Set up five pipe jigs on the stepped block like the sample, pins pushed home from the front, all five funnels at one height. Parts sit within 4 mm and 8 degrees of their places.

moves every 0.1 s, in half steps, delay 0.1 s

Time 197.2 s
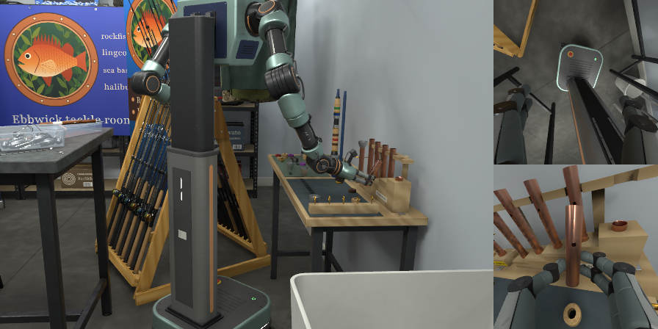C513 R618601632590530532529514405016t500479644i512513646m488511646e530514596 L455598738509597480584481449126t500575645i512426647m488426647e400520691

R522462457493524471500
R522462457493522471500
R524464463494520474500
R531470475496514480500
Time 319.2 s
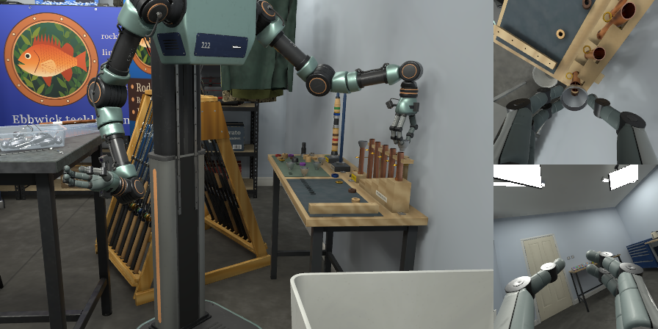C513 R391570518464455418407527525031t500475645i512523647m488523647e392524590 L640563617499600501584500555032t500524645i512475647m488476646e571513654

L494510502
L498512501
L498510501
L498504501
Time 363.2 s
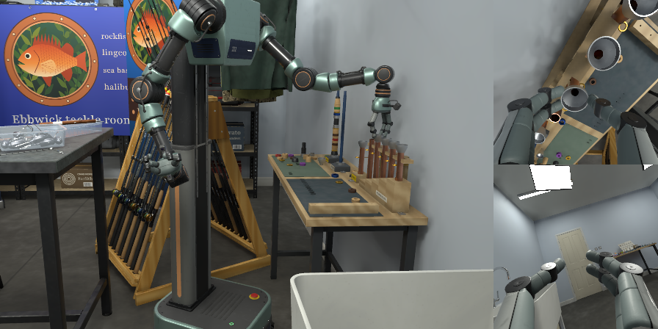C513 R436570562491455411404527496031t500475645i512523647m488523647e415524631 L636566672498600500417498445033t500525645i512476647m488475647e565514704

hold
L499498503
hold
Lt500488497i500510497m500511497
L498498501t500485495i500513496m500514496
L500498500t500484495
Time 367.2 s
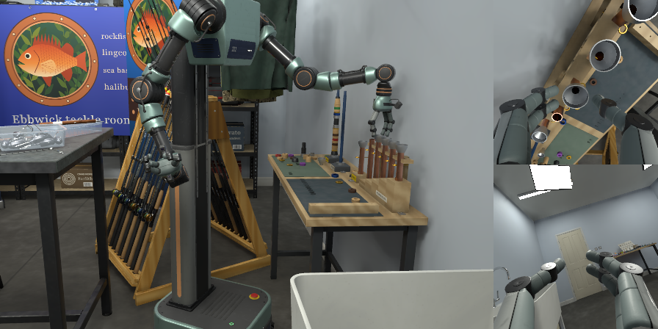C513 R436570562491455411404527496031t500475645i512523647m488523647e415524631 L637564672498600500416498445050t500534646i512467646m488467646e566513704

L495474562497516499500
L490484588497522499500
L486488600497528497500
L483490608499532496500
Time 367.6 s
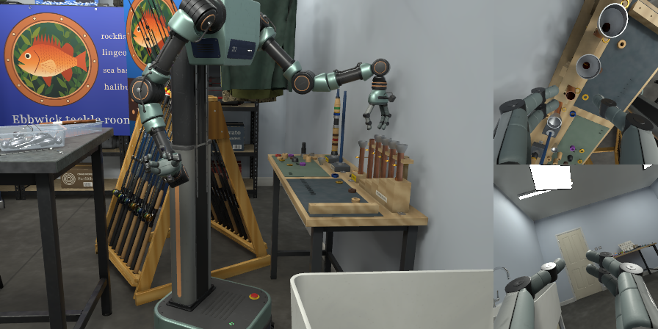C513 R436570562491455411404527496031t500475645i512523647m488523647e415524631 L636559687499600498410498457050t500534646i512467646m488467646e564517714

L479492605501534497500
L476494602504534499500
L474498603504536499500
L471504600504536499500
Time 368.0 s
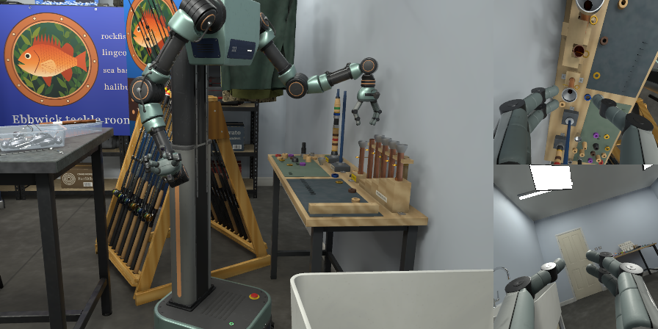C513 R436570562491455411404527496031t500475645i512523647m488523647e415524631 L631558713501600500401501486050t500534646i512467646m488467646e559522740

L468510597506534498500
L464522594506534500500
L459532587507536501500
L456544580507536501500
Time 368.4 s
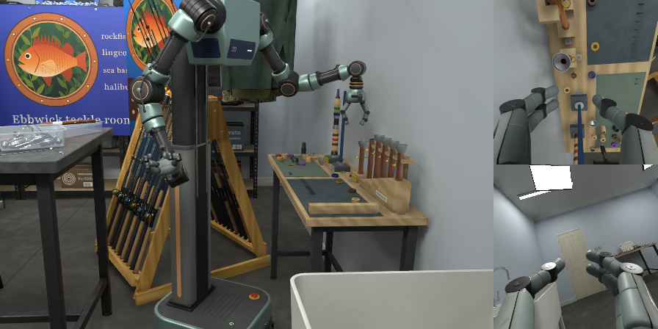C513 R436570562491455411404527496031t500475645i512523647m488523647e415524631 L625562731502600503400502510050t500534646i512467646m488467646e553521757

L455552570505534502500
L452562564503534503500
L452566558501532504500
L450572559500532504500
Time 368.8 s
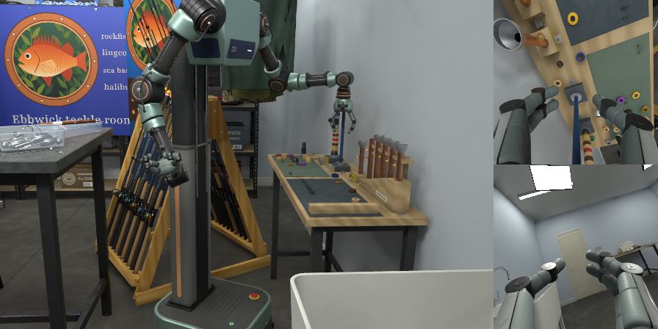C513 R436570562491455411404527496031t500475645i512523647m488523647e415524631 L615575747502600506407500536050t500534646i512467646m488467646e543516774

L452572558500532504500
L457570560498532505500
L464568566498532505500
L474562571497530503500
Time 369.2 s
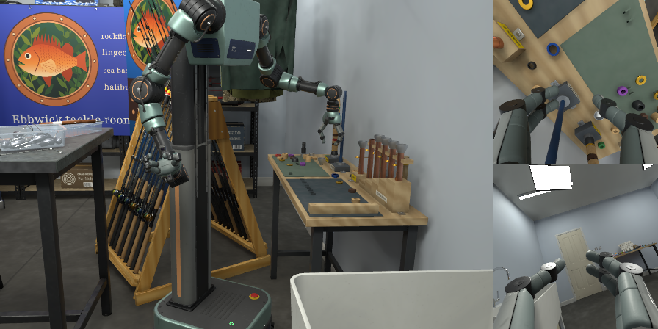C513 R436570562491455411404527496031t500475645i512523647m488523647e415524631 L605591761499600505418497557050t500534646i512467646m488467646e534512783

L484556579497530503500
L494546587496528501500
L498540593496526501500
L504530591497522499500
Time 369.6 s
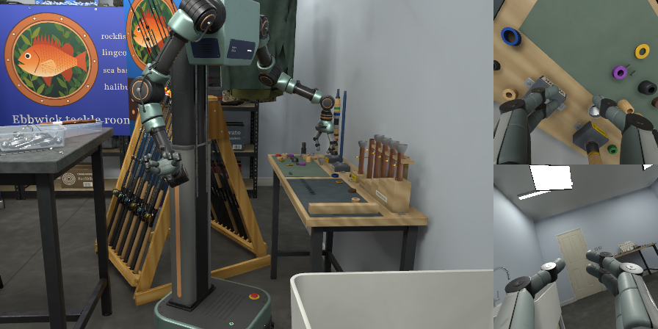C513 R436570562491455411404527496031t500475645i512523647m488523647e415524631 L602604782498600502434497575050t500534646i512467646m488467646e533510786

L510522589497520497500
L508512570499516496500
L505506545501510497500
L501502523502506499500
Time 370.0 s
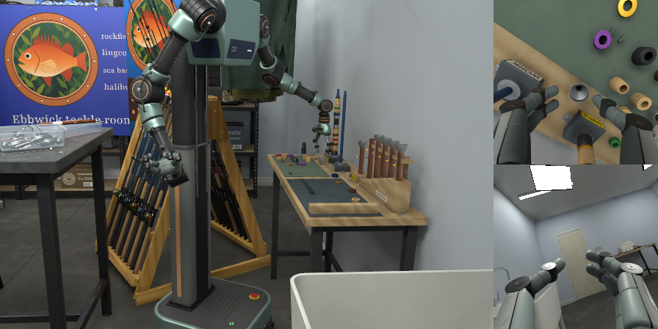C513 R436570562491455411404527496031t500475645i512523647m488523647e415524631 L604608796499600500443500582050t500534646i512467646m488467646e536509785

L499498507
hold
hold
hold
hold
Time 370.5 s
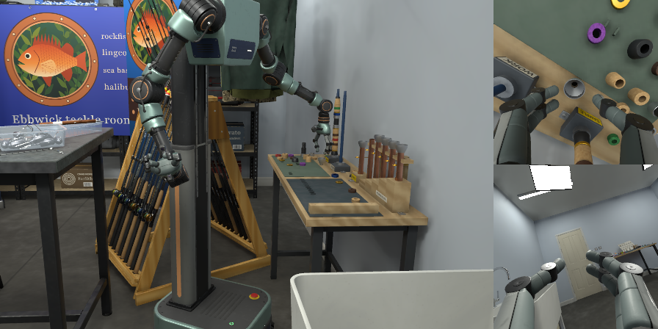C513 R436570562491455411404527496031t500475645i512523647m488523647e415524631 L604608798500600500445499583050t500534646i512467646m488467646e537509785

hold
hold
L499498496
hold
hold
L499498498
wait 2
L499504498499500498500
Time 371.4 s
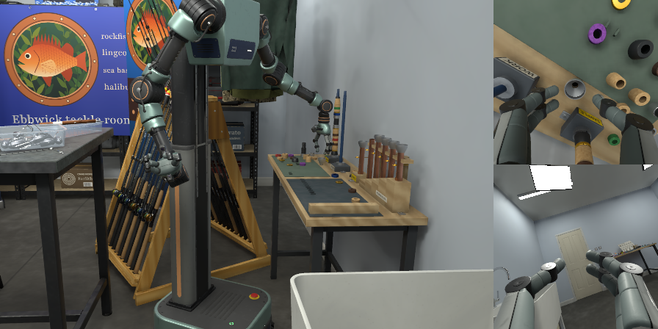C513 R436570562491455411404527496031t500475645i512523647m488523647e415524631 L604608798500600500445499583050t500534646i512467646m488467646e537509784

L499512498
L500522500
L502530499
L502530499
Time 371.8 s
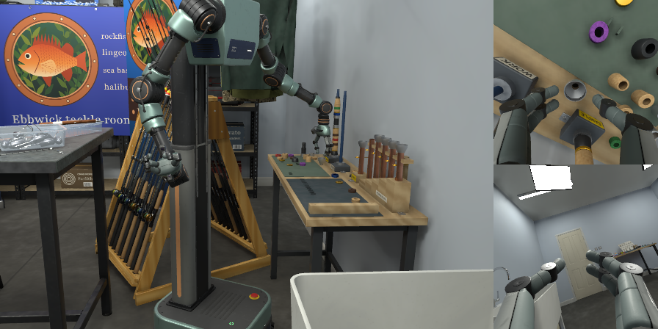C513 R436570562491455411404527496031t500475645i512523647m488523647e415524631 L604611798500600500445500583050t500534646i512467646m488467646e538511782

L499524498
L499514498500500500500
L497508499
hold
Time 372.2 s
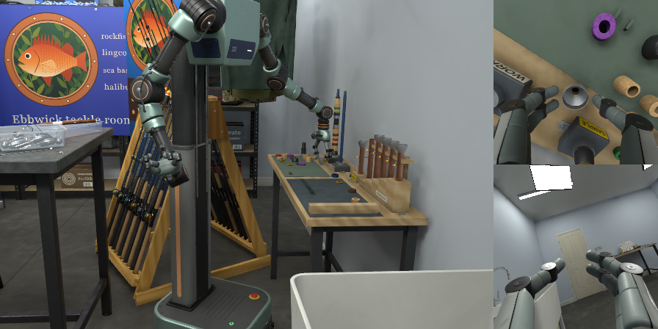C513 R436570562491455411404527496031t500475645i512523647m488523647e415524631 L605617798500600500445500583050t500534646i512467646m488467646e542514777

hold
L499498498
hold
Lt500496500i500504500m500504500
Lt500495500i500505500m500505500
Lt500495500
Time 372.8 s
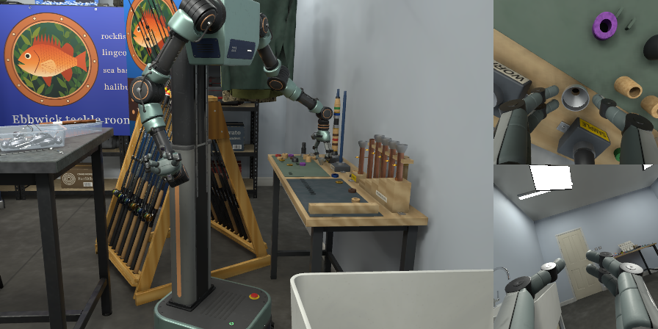C513 R436570562491455411404527496031t500475645i512523647m488523647e415524631 L605617798500600500445500583049t500533646i512467646m488467646e542515776

Lt500495500i500505500m500505500
Lt500495500i500505500m500505500
Lt500495500i500505500
Lt500495500i500505500m500504500
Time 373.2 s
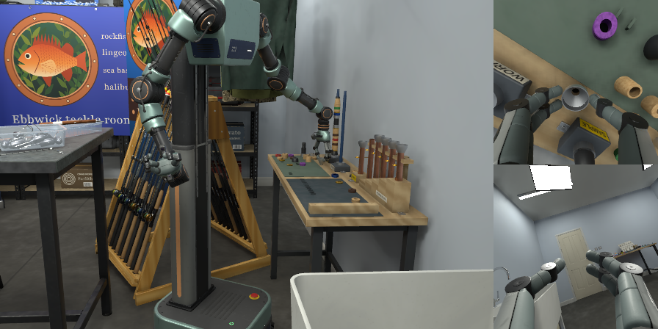C513 R436570562491455411404527496031t500475645i512523647m488523647e415524631 L605617798500600500445500583037t500527646i512473646m488473646e542515776

Lt500500499i500499500m500505500
Lt500497499i500502499m500501500
Lt500493498i500505499m500503499
Lt500488497i500508498m500505498
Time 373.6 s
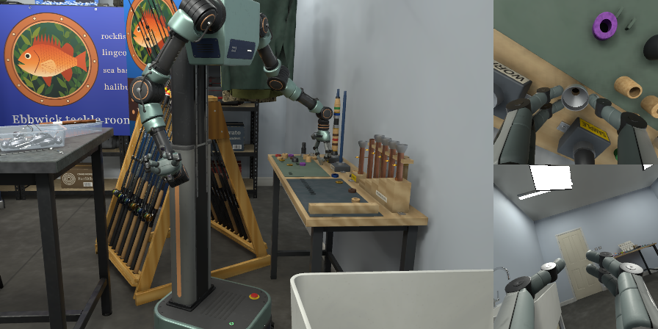C513 R436570562491455411404527496031t500475645i512523647m488523647e415524631 L605617798500600500445500583035t500527646i512474647m488476647e542515776

Lt500491498i500507499
hold
L500492500
L500484500
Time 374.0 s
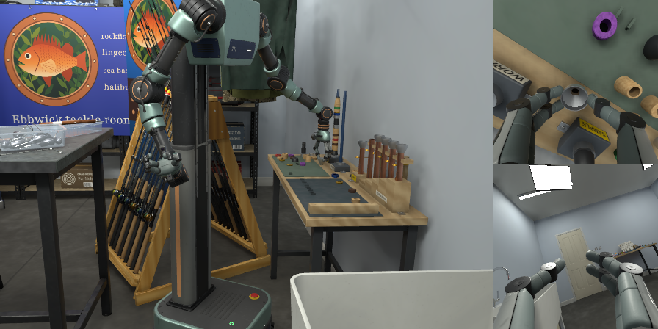C513 R436570562491455411404527496031t500475645i512523647m488523647e415524631 L605617798500600500445500583033t500525645i512474647m488476646e542515776

L501468497500502500500
L501456487499504498500
L500456463499512498500
L503462436501520497500
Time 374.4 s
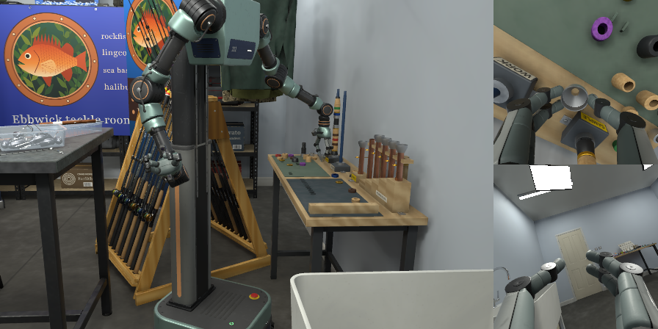C513 R436570562491455411404527496031t500475645i512523647m488523647e415524631 L605610796501600500447501585033t500525645i512474647m488476646e537510784

L502468413501526497500
L499470401499530496500
L502468396499534496500
L505466399501534497500
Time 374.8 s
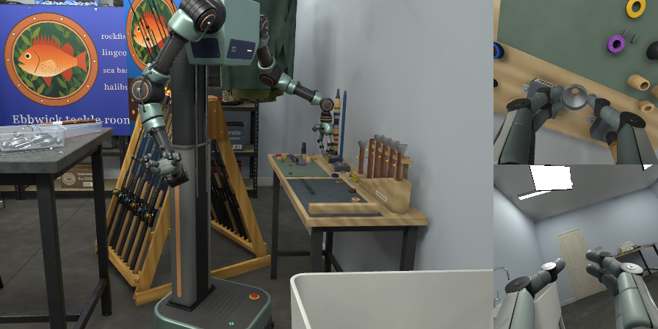C513 R436570562491455411404527496031t500475645i512523647m488523647e415524631 L605604780503600500463501593033t500525645i512474647m488476646e533510786

L508460402501532497500
L513454402499530498500
L515452403500530500500
L516448405500530500500
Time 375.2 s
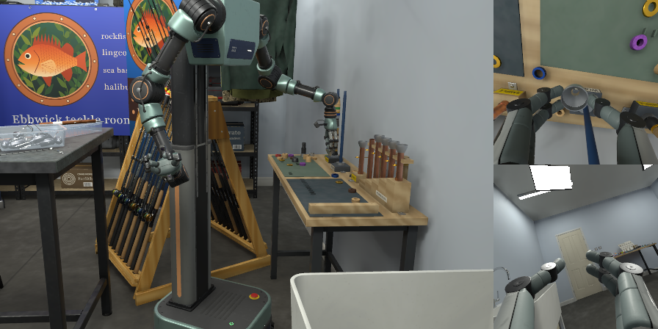C513 R436570562491455411404527496031t500475645i512523647m488523647e415524631 L607596758505600499487501599033t500525645i512474647m488476646e532514782

L514442411499528503500
L513438413499526503500
L512438416498526501500
L512436418498526501500
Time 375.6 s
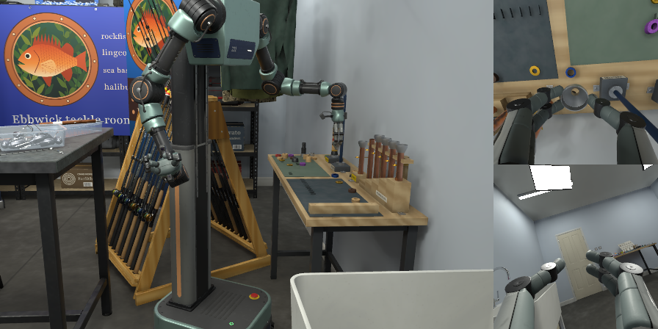C513 R436570562491455411404527496031t500475645i512523647m488523647e415524631 L610583738504600498509501600033t500525645i512474647m488476646e536521772

L515434419498526501500
L519434419498528501500
L528440420497526499500
L539446420497526499500
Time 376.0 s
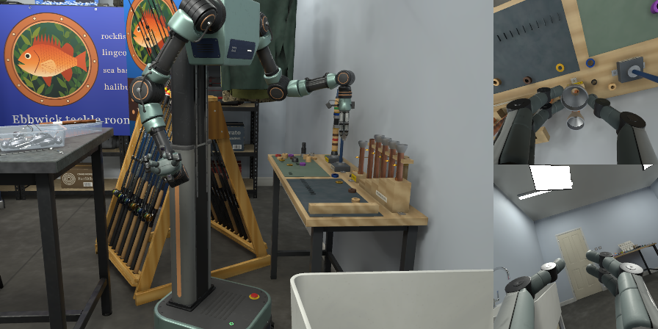C513 R436570562491455411404527496031t500475645i512523647m488523647e415524631 L614569720503600496529503596033t500525645i512474647m488476646e543526757

L549458422500526500500
L560468422500526500500
L562480424503528501500
L561488426504530500500i500508498
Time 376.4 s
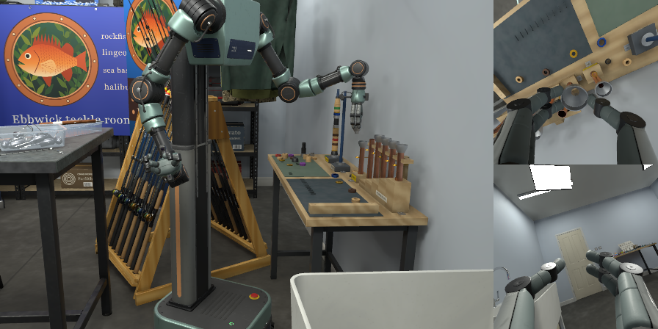C513 R436570562491455411404527496031t500475645i512523647m488523647e415524631 L625560703502600495547504588033t500525645i512474647m488476646e554526735

L552496436506526500500t500491497i500509497m500506498
L543500451506522500500t500490497i500510497m500507498
L530504473504514500500t500489497
L518504491502506499500
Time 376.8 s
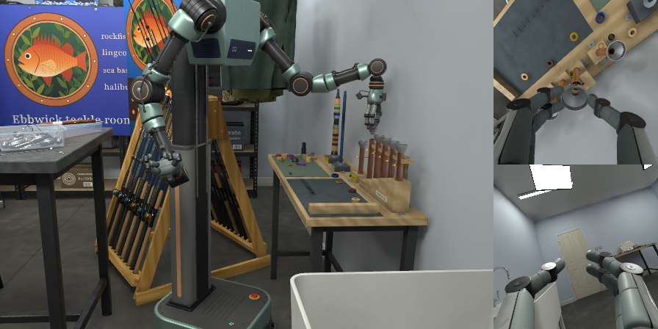C513 R436570562491455411404527496031t500475645i512523647m488523647e415524631 L638559687500600499565501576032t500525645i512475647m488476646e565516715

L506502500
hold
hold
hold
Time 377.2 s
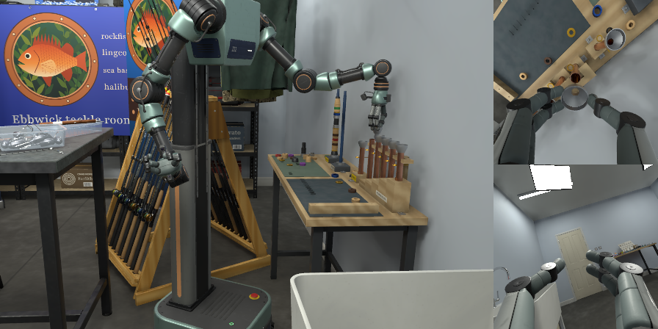C513 R436570562491455411404527496031t500475645i512523647m488523647e415524631 L639560687500600500566500575032t500525645i512475647m488476646e566516715

hold
hold
hold
L498498505
hold
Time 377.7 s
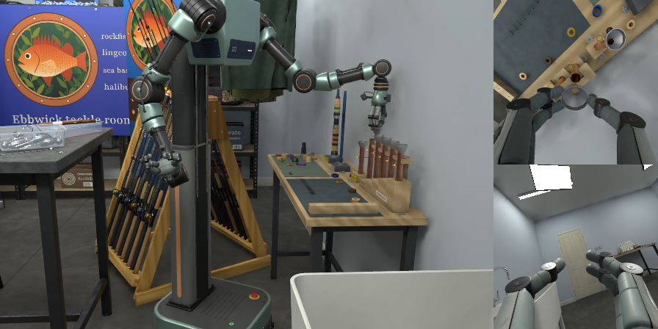C513 R436570562491455411404527496031t500475645i512523647m488523647e415524631 L639560687500600500566500575032t500525645i512475647m488476646e566516715

hold
hold
L494500502
L490504506501500502500
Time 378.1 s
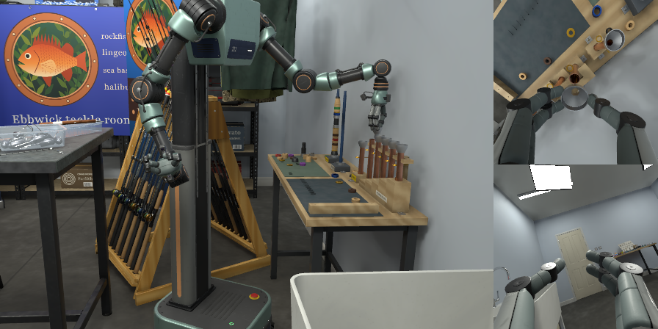C513 R436570562491455411404527496031t500475645i512523647m488523647e415524631 L639560687500600500566500575032t500525645i512475647m488476646e566516715

L485510512501500504500
L484512513500500504500
L487512510
L491512506501500502500
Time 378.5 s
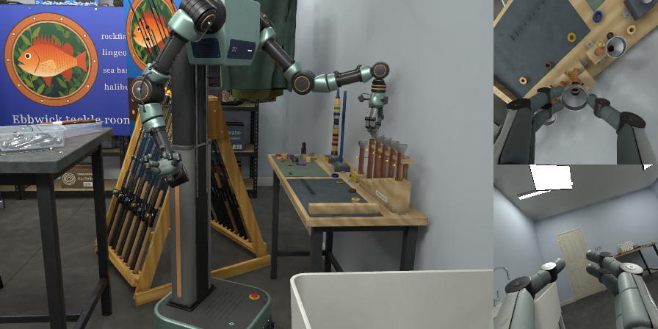C513 R436570562491455411404527496031t500475645i512523647m488523647e415524631 L637563690498600500566502575032t500525645i512475647m488476646e565517717

L495512504
L498512501
L498510501
L498506501
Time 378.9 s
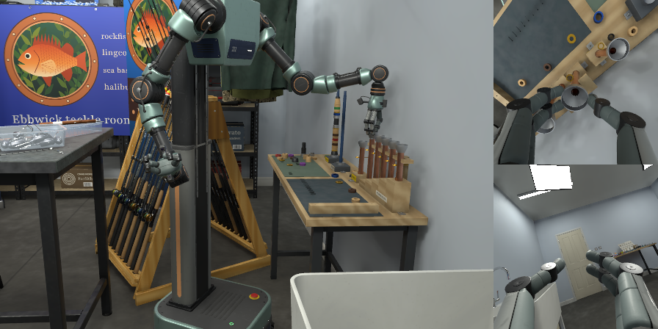C513 R436570562491455411404527496031t500475645i512523647m488523647e415524631 L636566690497600501566502575032t500525645i512475647m488476646e564518717

hold
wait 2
Lt500495499i500505499m500503500
Lt500499500i500501500m500501500
Lt500501500i500498500m500498500
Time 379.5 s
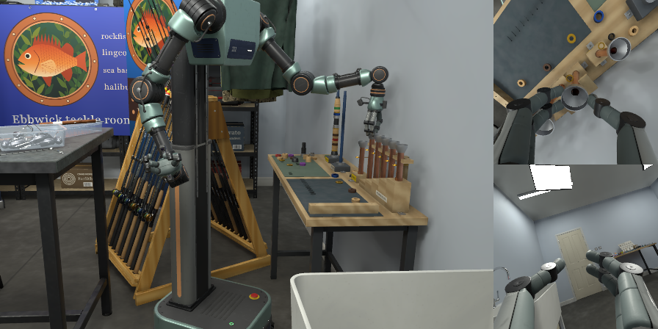C513 R436570562491455411404527496031t500475645i512523647m488523647e415524631 L636567690497600501566502575032t500525646i512475647m488476646e564518717

L498500501t500503500i500497500m500497500
Lt500504500i500496500m500496500
Lt500509500i500492500m500492500
Lt500512500i500490500m500489500
